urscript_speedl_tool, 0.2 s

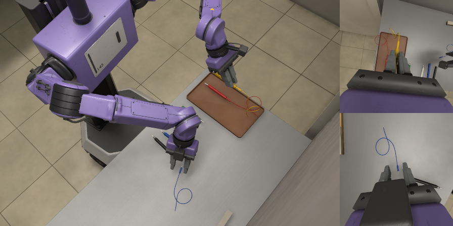R -25 1060 337, -12 91 -39, -95 1 31, 36. L 155 928 590, 36 87 -35, -68 -1 -73, 11. Camera 1120, -5 89 46, 100 6 0

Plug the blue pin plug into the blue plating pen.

speedl(in_tool([-0.001, -0.002, 0.010, -0.04, 0.00, 0.00]), a=5) # right
rq_move(158) # right
speedl(in_tool([0.000, -0.002, 0.001, 0.03, 0.00, 0.00]), a=5) # left
rq_move(255) # left
